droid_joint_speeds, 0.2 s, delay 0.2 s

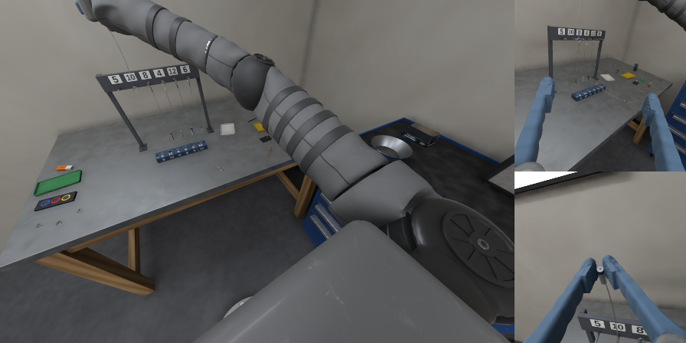R joints 101 4 -74 42 40 -40 -118, 908 -12 528, 98 19 -4, 19 -98 0, 8. L joints 14 40 26 117 -102 85 -57, 513 317 323, 61 -79 -9, -79 -61 0, 124. Camera 87 -42 566, 58 -36 -73, -53 -85 0

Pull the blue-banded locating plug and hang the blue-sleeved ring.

[-0.02, -0.32, -0.06, -0.79, -0.57, 0.79, 0.09, 1.00, 0.00, 0.00, 0.00, 0.00, 0.00, 0.00, 0.00, 0.00]
